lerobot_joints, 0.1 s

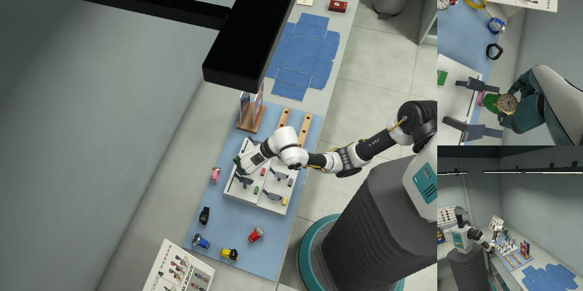R joints 20 8 116 2 -90 -42, 511 -308 206, 24 -50 -84, 86 51 -6, 21, tips 16 22 124, 15 72 125, 6 45 63, -10 42 57, -22 41 51. Torso joints 450. Base. Camera 667 263 1397, -6 -49 -87, -97 24 -7
{"j1.pos": 19.7, "j2.pos": 7.8, "j3.pos": 115.8, "j4.pos": 1.9, "j5.pos": -90.3, "j6.pos": -42.0, "grip.pos": 22, "thumb_x.pos": 15.8, "thumb_y.pos": 22.1, "thumb_z.pos": 124.1, "index_x.pos": 14.5, "index_y.pos": 72.2, "index_z.pos": 125.2, "middle_x.pos": 6.2, "middle_y.pos": 44.6, "middle_z.pos": 63.1, "ring_x.pos": -10.0, "ring_y.pos": 41.9, "ring_z.pos": 56.6, "little_x.pos": -21.8, "little_y.pos": 41.3, "little_z.pos": 51.2, "t1.pos": 450.3, "forward.pos": 0.0, "left.pos": 0.0, "turn_left.pos": 0.0}

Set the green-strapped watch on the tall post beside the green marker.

{"j1.pos": 17.0, "j2.pos": 14.1, "j3.pos": 121.2, "j4.pos": 19.2, "j5.pos": -90.4, "j6.pos": -47.6, "grip.pos": 7, "thumb_x.pos": 15.8, "thumb_y.pos": 35.2, "thumb_z.pos": 121.6, "index_x.pos": 16.3, "index_y.pos": 59.1, "index_z.pos": 122.7, "middle_x.pos": 6.2, "middle_y.pos": 44.1, "middle_z.pos": 63.4, "ring_x.pos": -10.6, "ring_y.pos": 41.9, "ring_z.pos": 56.7, "little_x.pos": -21.2, "little_y.pos": 40.7, "little_z.pos": 51.6, "t1.pos": 450.3, "forward.pos": 0.0, "left.pos": 0.1, "turn_left.pos": 0.0}
